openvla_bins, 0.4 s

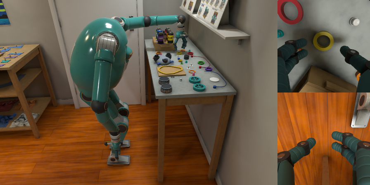R -153 457 1442, 3 86 50, -4 -50 86, 30, tips 0 -24 145, 12 23 147, -12 23 147. L 353 -385 1714, 5 86 51, -85 30 -43, 62, tips 0 40 145, 12 -39 147, -12 -39 146. Base. Camera 1435, -4 -86 -51

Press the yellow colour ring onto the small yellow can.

128 128 128 128 128 128 59 128 128 128 128 128 128 128 128 128 128 142 137 128 128 128 126 128 128 128 128 128 128 128 128 128 128 128 128
